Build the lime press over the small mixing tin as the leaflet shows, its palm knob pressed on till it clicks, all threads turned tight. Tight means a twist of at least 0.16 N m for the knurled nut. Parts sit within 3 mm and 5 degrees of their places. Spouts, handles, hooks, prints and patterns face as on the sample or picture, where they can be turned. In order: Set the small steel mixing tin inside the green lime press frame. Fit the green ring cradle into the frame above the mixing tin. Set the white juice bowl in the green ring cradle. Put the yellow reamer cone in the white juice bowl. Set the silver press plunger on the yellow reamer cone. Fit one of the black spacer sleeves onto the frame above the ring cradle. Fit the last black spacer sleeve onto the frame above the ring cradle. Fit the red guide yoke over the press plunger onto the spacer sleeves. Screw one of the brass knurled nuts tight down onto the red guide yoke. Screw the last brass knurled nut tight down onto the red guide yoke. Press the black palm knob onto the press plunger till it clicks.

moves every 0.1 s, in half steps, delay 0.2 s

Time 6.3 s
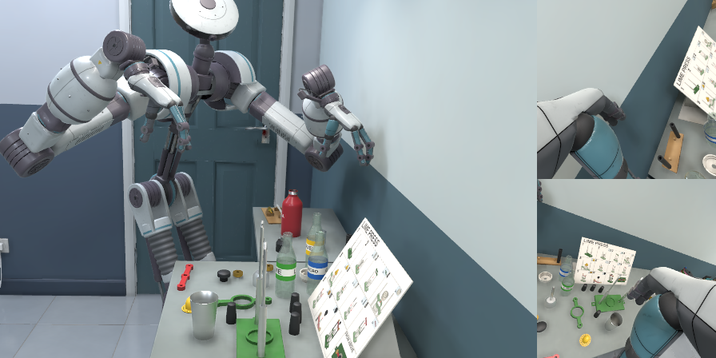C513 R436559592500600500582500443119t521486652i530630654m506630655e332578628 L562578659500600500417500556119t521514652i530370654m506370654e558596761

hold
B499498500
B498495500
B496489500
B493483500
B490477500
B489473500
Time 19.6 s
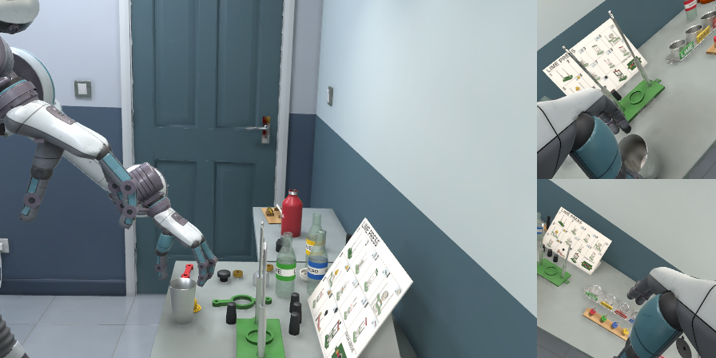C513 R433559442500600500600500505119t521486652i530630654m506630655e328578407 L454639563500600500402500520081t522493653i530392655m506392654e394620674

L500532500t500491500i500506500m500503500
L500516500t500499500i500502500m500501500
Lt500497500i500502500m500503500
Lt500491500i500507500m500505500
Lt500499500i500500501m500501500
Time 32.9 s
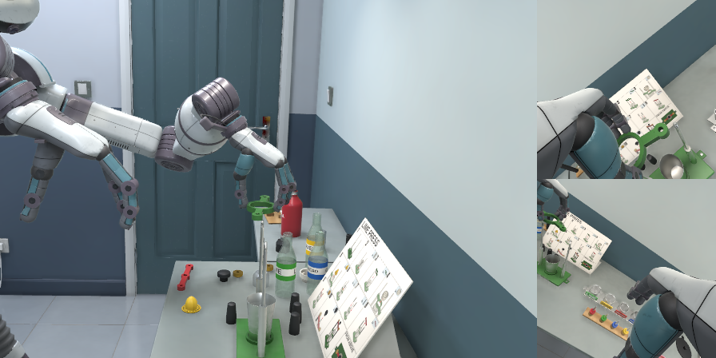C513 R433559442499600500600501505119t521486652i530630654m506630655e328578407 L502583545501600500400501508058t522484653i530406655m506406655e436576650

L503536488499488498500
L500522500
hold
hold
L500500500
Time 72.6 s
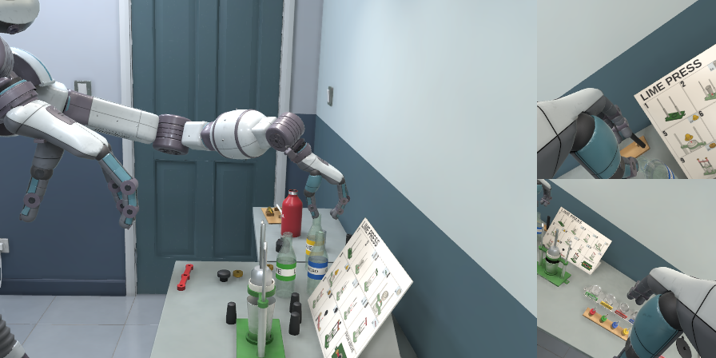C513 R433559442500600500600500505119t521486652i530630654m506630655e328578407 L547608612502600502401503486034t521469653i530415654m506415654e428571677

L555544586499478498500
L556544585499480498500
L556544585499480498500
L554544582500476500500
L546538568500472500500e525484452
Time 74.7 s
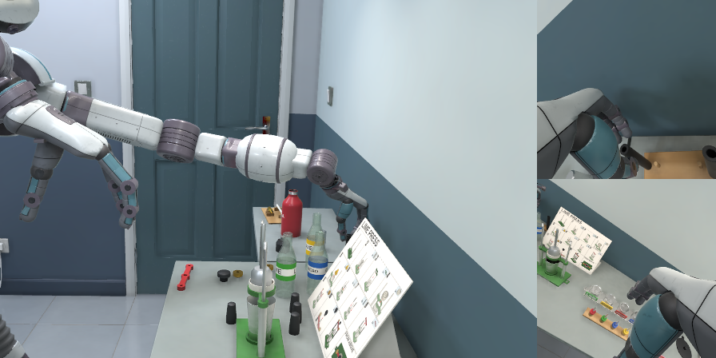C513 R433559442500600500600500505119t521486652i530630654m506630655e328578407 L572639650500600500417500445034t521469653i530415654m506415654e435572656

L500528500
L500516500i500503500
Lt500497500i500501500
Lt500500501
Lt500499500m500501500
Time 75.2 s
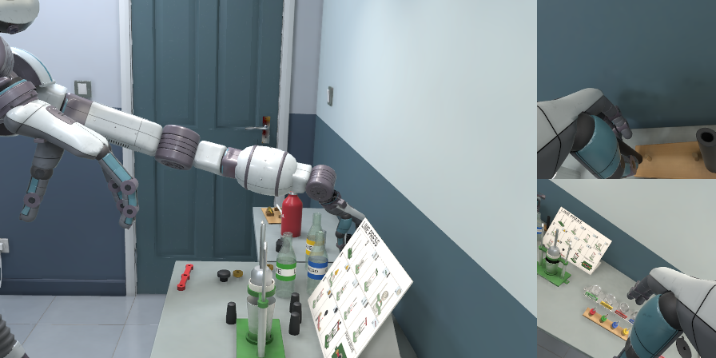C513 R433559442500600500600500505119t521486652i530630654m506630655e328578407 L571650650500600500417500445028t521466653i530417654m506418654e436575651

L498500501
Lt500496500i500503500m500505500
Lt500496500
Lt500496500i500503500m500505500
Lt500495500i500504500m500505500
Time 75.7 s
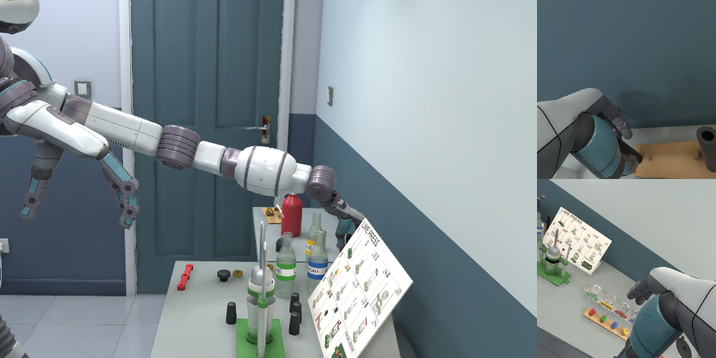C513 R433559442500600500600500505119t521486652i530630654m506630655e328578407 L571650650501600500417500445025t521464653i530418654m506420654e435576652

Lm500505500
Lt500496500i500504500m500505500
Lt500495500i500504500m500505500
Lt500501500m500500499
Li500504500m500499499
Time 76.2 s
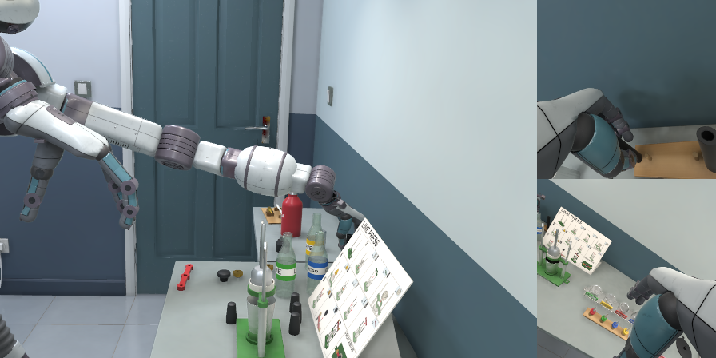C513 R433559442500600500600500505119t521486652i530630654m506630655e328578407 L571650650501600500417500445013t522459653i530424654m506427655e435576652

Li500504500
Li500504500
Li500504500
Lt500494499i500501500m500501500
Lt501489497i500503498m500502499
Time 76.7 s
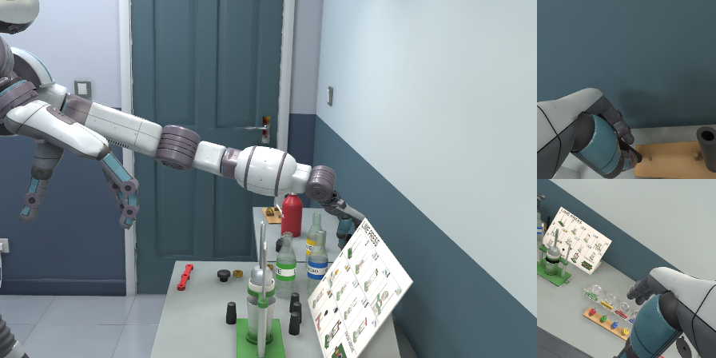C513 R433559442500600500600500505119t521486652i530630654m506630655e328578407 L571650650501600500417500445012t522460654i530429655m506427654e435576652

hold
Li500505498
Lt501491498i500506498m501504499
Lt501490497i500508497
hold
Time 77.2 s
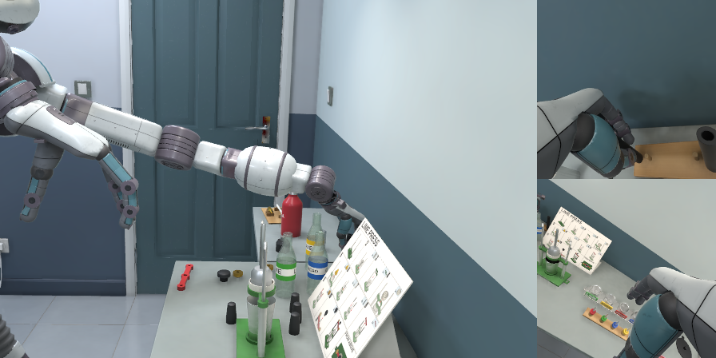C513 R433559442500600500600500505119t521486652i530630654m506630655e328578407 L571650650501600500417500445008t522456653i530429654m505427654e435576652

Li499507498m500505498
L500498500
L500486500
L499470498
L490448493
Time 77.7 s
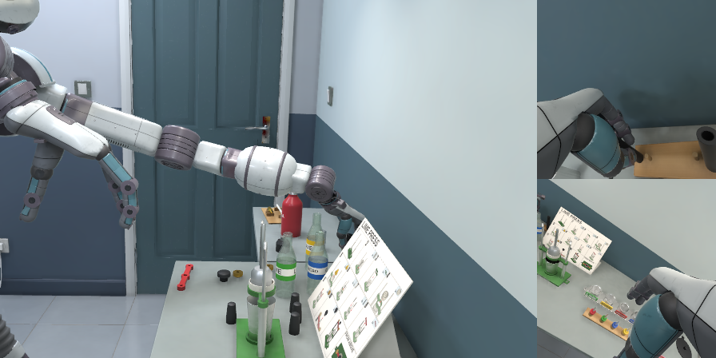C513 R433559442500600500600500505119t521486652i530630654m506630655e328578407 L571650650501600500417500445007t522456653i530430654m506427654e435576652

L476436480e486492559
L457430464t500489497i500507497e477496574
L439430450t501487496i500509497m501506498e474500573
L428432441t501485495m501506497
L428432438t501484495i499509497
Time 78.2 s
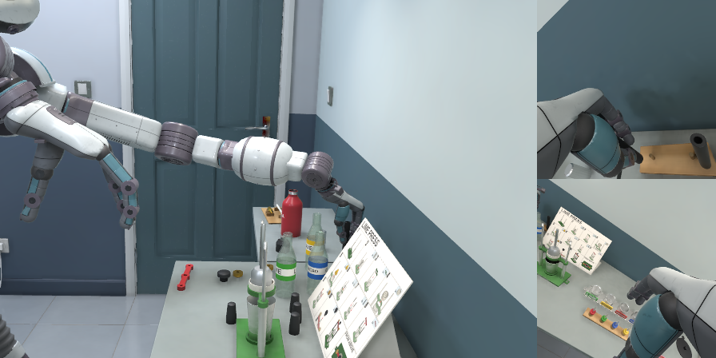C513 R433559442500600500600500505119t521486652i530630654m506630655e328578407 L567637646501600500417501444007t522456653i530430654m506428654e432574664

L428432438i499509497m500507497
L428432438
L430432437e494486522
L432432436
L434430432
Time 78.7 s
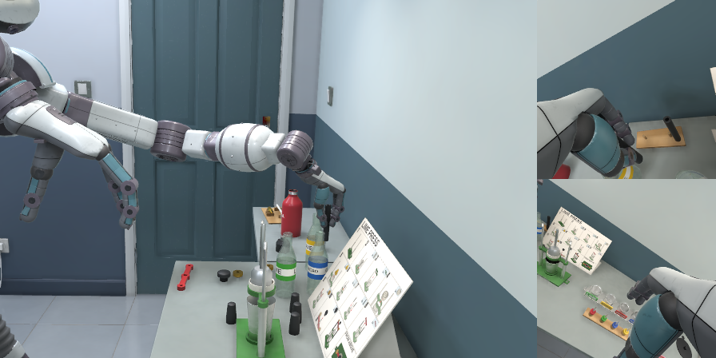C513 R433559442500600500600500505119t521486652i530630654m506630655e328578407 L549619631502600500417502445006t522455653i530431654m505428654e426575677

L436432428
L439432426
L442434423e518480480
L446434421e523476471
L447434420e526476464
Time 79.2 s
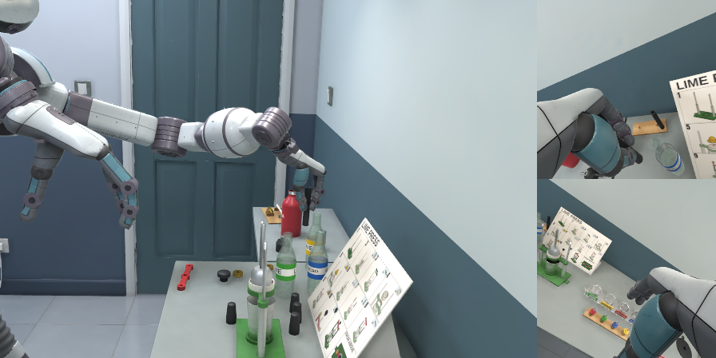C513 R433559442499600500600501505119t521486652i530630654m506630655e328578407 L532602614502600500417501445006t522455653i530431654m505428654e427572678

L449434416e529478455
L451436412e531476448
L457436410e534456448
L459436409e536422457
L461436408e535396460
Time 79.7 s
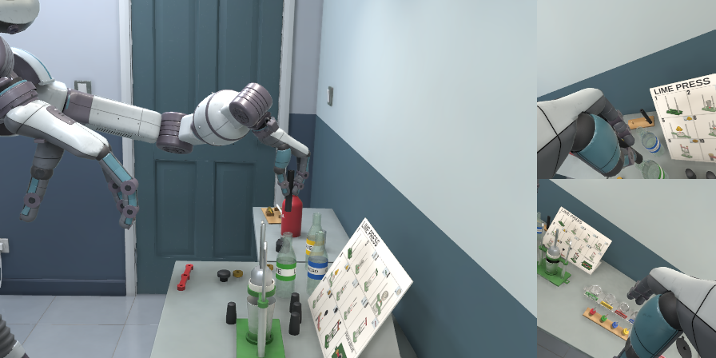C513 R433559442499600500600501505119t521486652i530630654m506630655e328578407 L518586594501600500417501444006t522455653i530431654m505428654e433567669

L459438409e531384458
L460444406e528382450
L461450408e521384448
L467484420e515408455
L474514440t500486495i499509496m501508496e507434465
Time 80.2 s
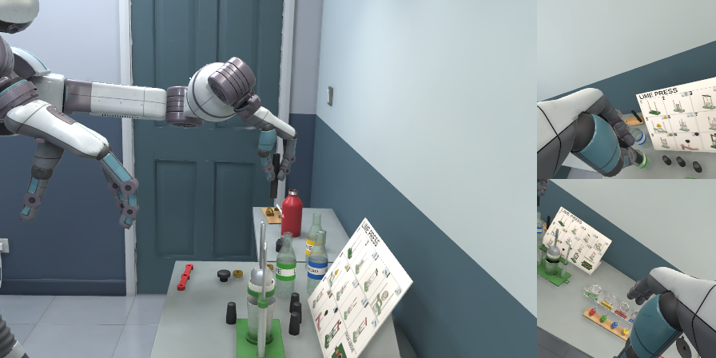C513 R433559442499600500600501505119t521486652i530630654m506630655e328578407 L508570570501600500417501444005t522455653i530431654m505428654e441542658

L485538469e503460483
L496534491e499468498
L502524503e498484504
hold
hold
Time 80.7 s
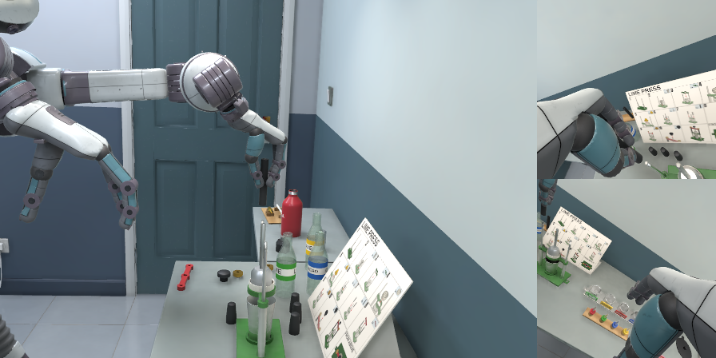C513 R433560442499600500600501505119t521486652i530630654m506630655e328578407 L502573557501600500417501444006t522456653i529432654m505428654e443526651

Lt499490498i500505499m501506498
hold
Lt499490497i500505498
L500506500e500494500
L502520499498500501500e498482501
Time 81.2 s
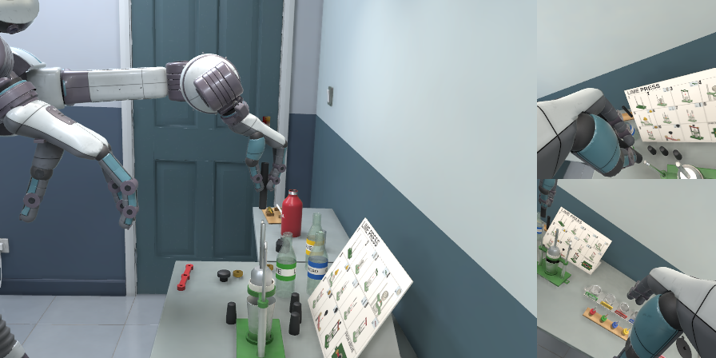C513 R433559442500600500600500505119t521486652i530630654m506630655e328578407 L502574557501600500417500445006t522456653i530431654m506428654e442525651

L502530499e498484501
L502530499t500489497i500506498e500496500
L500526500t500490497i500505498
L500518500
L501512502
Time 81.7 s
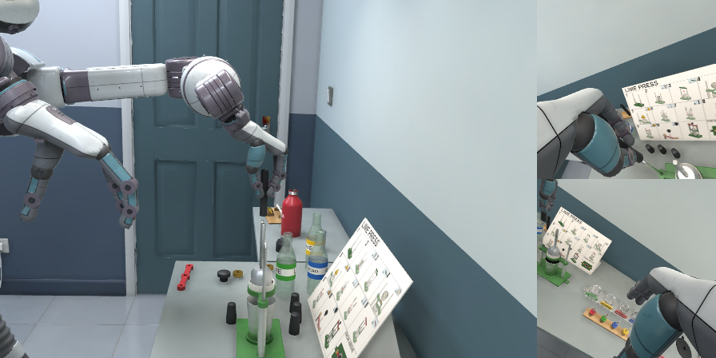C513 R433559442500600500600500505119t521486652i530630654m506630655e328578407 L503579557500600499417500445006t522456653i530431654m506428654e442523651

L500512500
L500524500t500489497
L500538500t500490497
L500552500
L500566500m500506497e502530499
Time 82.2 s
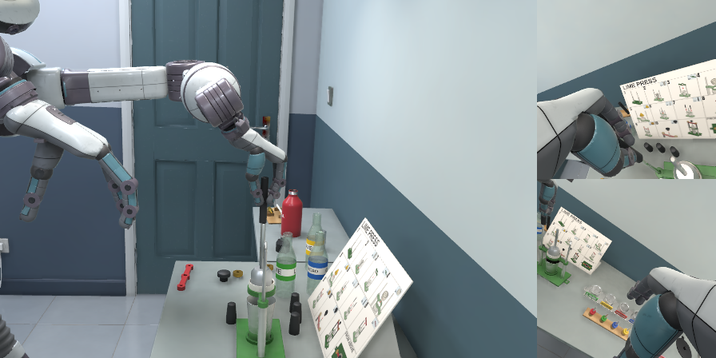C513 R433559442500600500600500505119t521486652i530630654m506630655e328578407 L503584557500600499417500445006t522456653i530431653m506428654e443526652

L500572500e500532497
L500576500e500538497
L501576502i499505499e500540497
L501578502t499489497e500542497
L501564502t499488496i499506498m501506497e500534497
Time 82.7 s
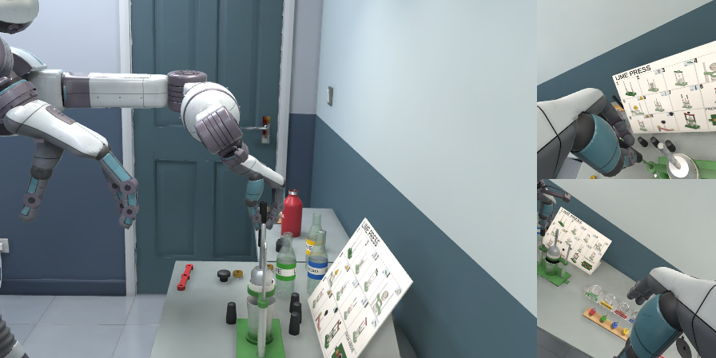C513 R433559442500600500600500505119t521486652i530630654m506630655e328578407 L503600557500600499417499445006t522456653i530432653m505429654e443534651

L501548502t499486495i500507497e500526497
L501532502t499484495i500508497m501506497e499516498
L501520502
L501512502
hold
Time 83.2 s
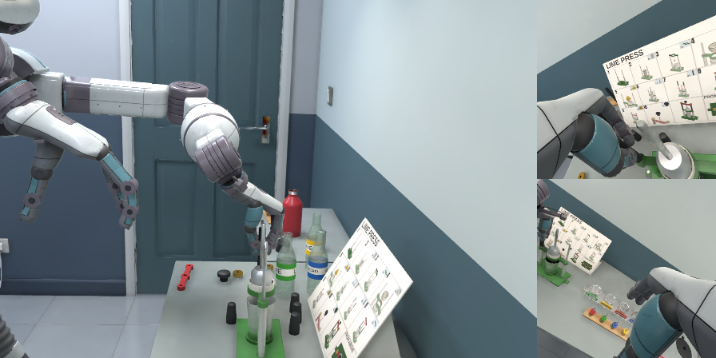C513 R433559442500600500600500505119t521486652i530630654m506630655e328578407 L503615557500600499417499445006t522457653i530432653m506429653e443542650

hold
Lt499488496i499505498m500505498
Lt500496499i500502499m500502499
Lt500501500i500499500m500499500
hold
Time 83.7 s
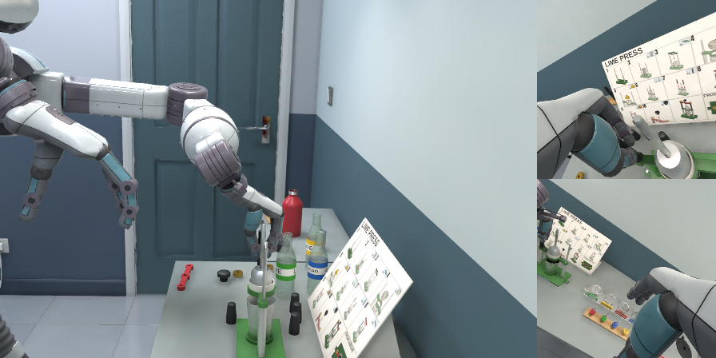C513 R433559442500600500600500505119t521486652i530630654m506630655e328578407 L503616557500600499417500445006t522457653i530432654m505429653e443543650

Li500499500m500499500
Lt500501500i500499500m500499500
L500500500t500502500i500496500m500496500
Lt500504500i500495500m500495500
Li500495500
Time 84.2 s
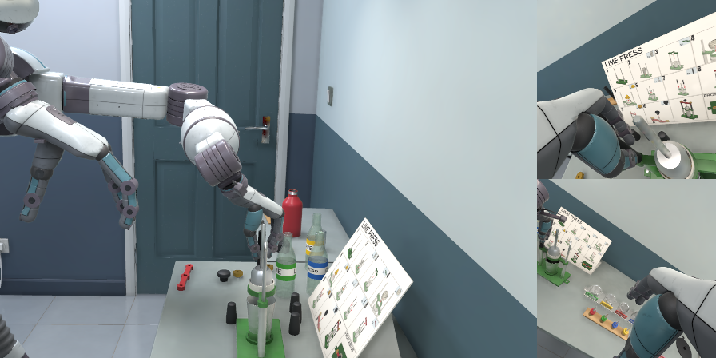C513 R433559442500600500600500505119t521486652i530630654m506630655e328578407 L503616557500600499417500445010t523459653i530431654m505428653e443543650

Lt500502499i500496500m500499500
Lt499500500i500497501m500500501
Lm500500501
Li499498501m500499501
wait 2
L500486500t500503500i500496500m500496500
L500472500t500506500i500493500m500493500
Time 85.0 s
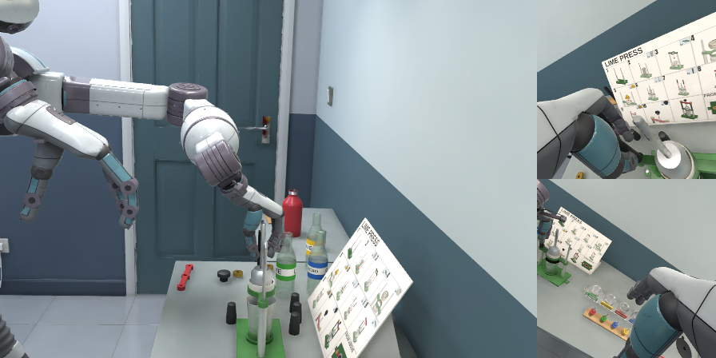C513 R433559442500600500600500505119t521486652i530630654m506630655e328578407 L503616557500600499417500445019t522462653i530423655m505423654e443543650

L500452500
L500440500e501466504
L500430500e501460504
L500432500e500460503
L500432500e500464503
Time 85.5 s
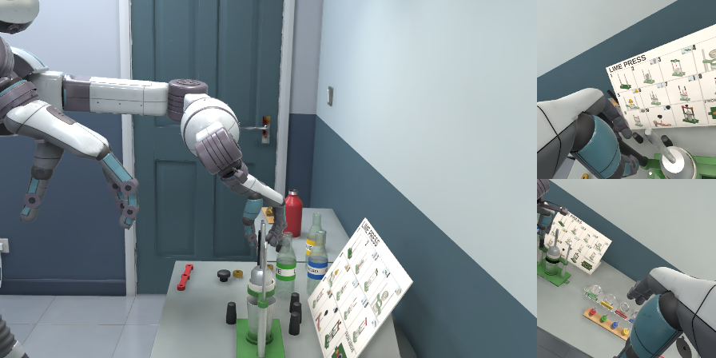C513 R433559442500600500600500505119t521486652i530630654m506630655e328578407 L503608557500600499417500445031t522468653i530416655m505416654e443538651

L501430502t500501500i500499500m500499500e498462504
L509430509t500502500e497464507
L521430519e495462511
L545464542e494480522
L566502561e492500530
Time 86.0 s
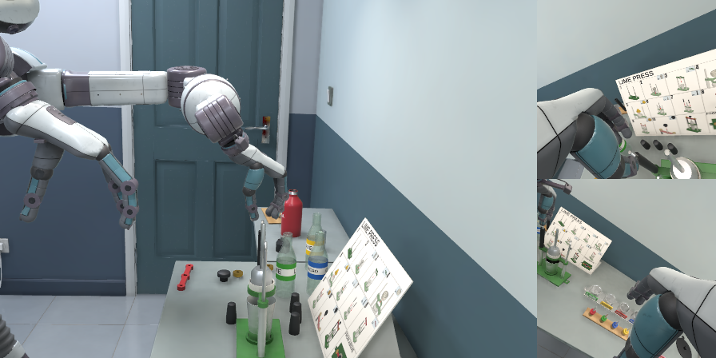C513 R433559442500600500600500505119t521486652i530630654m506630655e328578407 L503592557500600499417500445032t522468653i530416655m505415654e443528652

L579530572e492516533
L580536573e492520530
L579538572e494522526
L575542570e495524523
L575546567e497526517
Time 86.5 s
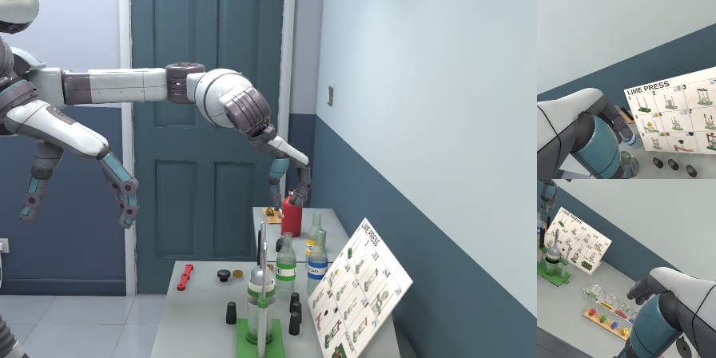C513 R433559442500600500600500505119t521486652i530630654m506630655e328578407 L519589572499600499417499445034t521470653i530415655m505415654e441528659

L577544566e497526510
L575550567e499528506
L575550567500500497500e498528501
L574554565e501532494
L576552564e502532489
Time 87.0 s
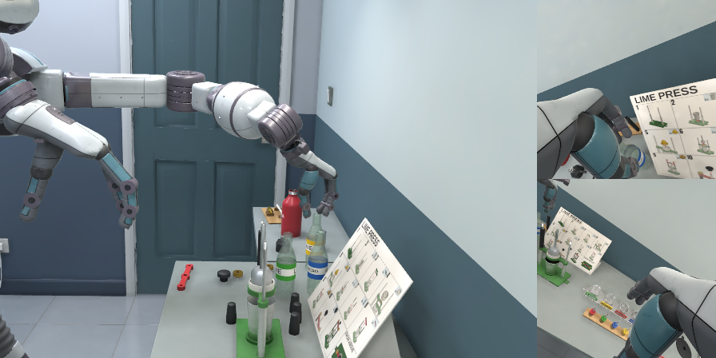C513 R433559442500600500600500505119t521486652i530630654m506630655e328578407 L539600589499600499417499445034t521470653i530415655m505415654e440534662

L574556562e504534482
L574558562e507536475
L573556561e507538468
L572558562e507540458
L567558555e508540445
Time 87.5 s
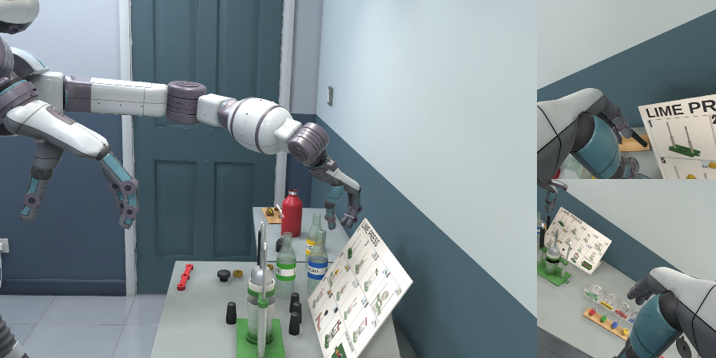C513 R433559442500600500600500505119t521486652i530630654m506630655e328578407 L558613606499600499417499445034t521470653i530415655m505415654e441542658

L559558548
L537552528
L514540509502500496500
L503522500
hold
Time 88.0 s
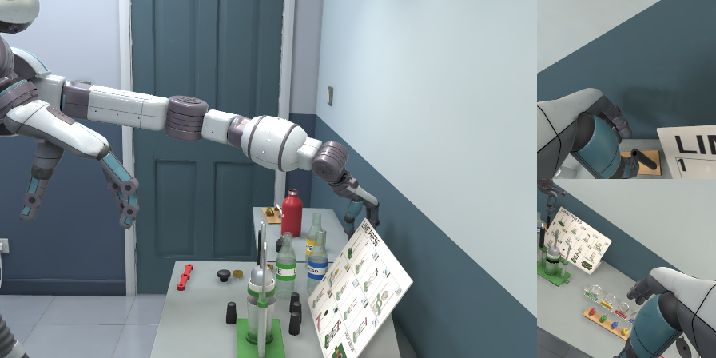C513 R433559442499600500600501505119t521486652i530630654m506630655e328578407 L573627619499600499417499445034t521470653i530415655m505415654e443552644

hold
hold
hold
hold
hold
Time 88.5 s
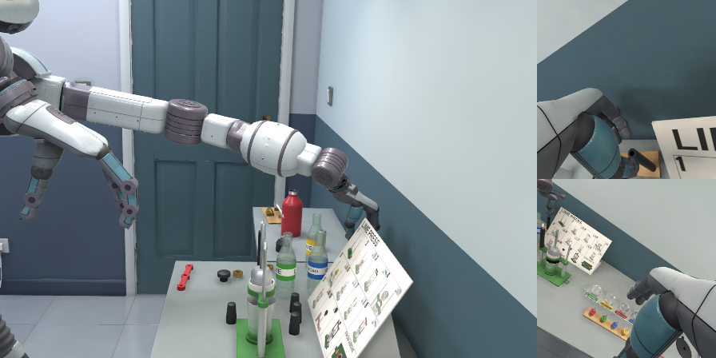C513 R433559442500600500600500505119t521486652i530630654m506630655e328578407 L573630620501600500417500445034t521470653i530415655m505415654e443554643

L500500497
hold
hold
hold
L500512500
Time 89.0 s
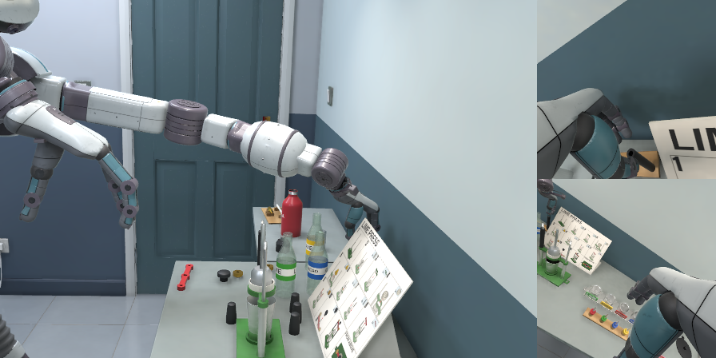C513 R433559442500600500600500505119t521486652i530630654m506630655e328578407 L573630619501600500417500445034t521470653i530415655m505415654e443554643

L500526500
L498552501
L501566502
L501570502
L501558502t500497500i500502500m500502500
L500540500i500501500m501500500
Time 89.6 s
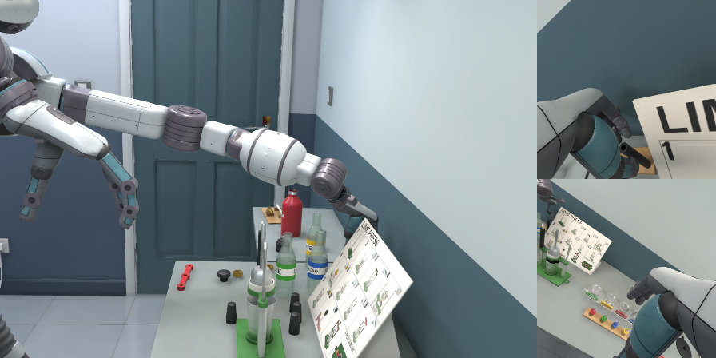C513 R433559442500600500600500505119t521486652i530630654m506630655e328578407 L573639619500600500417500445034t521470653i530415655m505415654e442560638

L498528501t500492498i500505499m501502499
L500514500t500498500i500502500m500502500
Lt500495499i500504499m500502500
Lt501491498i500506498m500503499
Lt500502500i500499500m500499500
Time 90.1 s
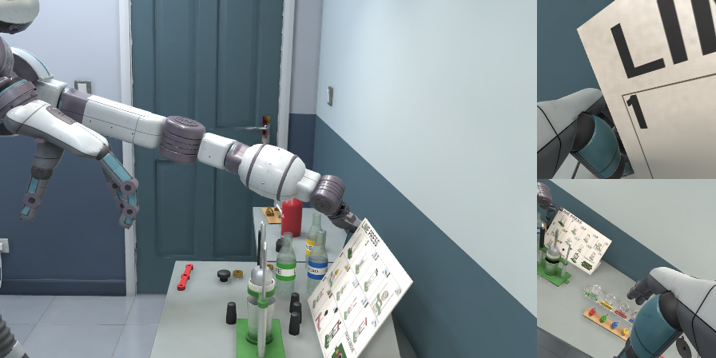C513 R433559442500600500600500505119t521486652i530630654m506630655e328578407 L573649620500600500417500445026t522464652i530419654m506417654e442565632

Lt500504501i500498501m500500501
Lm500500501
hold
hold
hold
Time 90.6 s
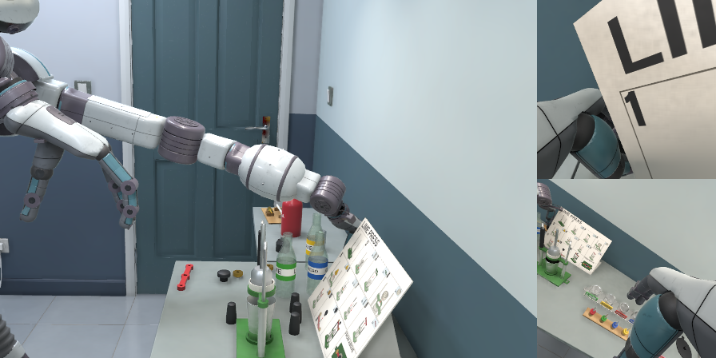C513 R433559442500600500600500505119t521486652i530630654m506630655e328578407 L573649620501600500417500445026t522465653i530419654m506418655e442566632

hold
hold
hold
hold
hold
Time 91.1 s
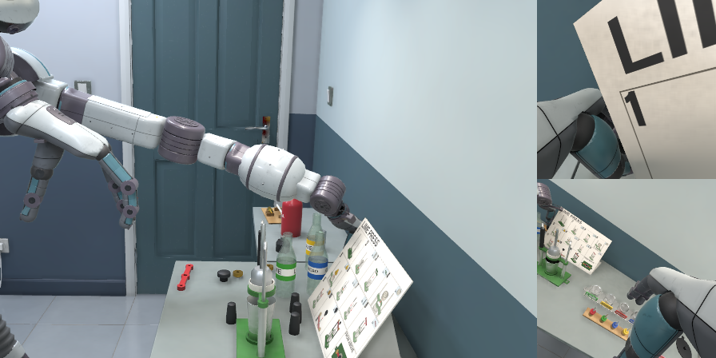C513 R433559442500600500600500505119t521486652i530630654m506630655e328578407 L573649620501600500417500445027t522465653i530419655m506418655e442566632

hold
hold
hold
hold
hold
